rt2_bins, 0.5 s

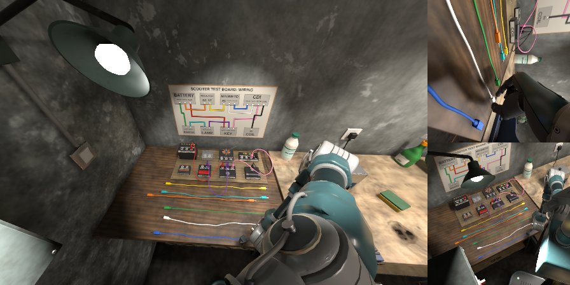R 110 -436 23, -49 -52 -70, 73 -69 0, 7, tips 15 31 124, 16 63 125, 6 44 74, -10 40 66, -21 39 60. Base. Camera 116 -59 718, 58 -47 -66, -63 -77 0

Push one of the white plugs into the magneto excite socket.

0 128 128 122 128 128 127 237 128 128 128 128 128 128 128 128 128 128 128 128 128 128 128 128 128 128
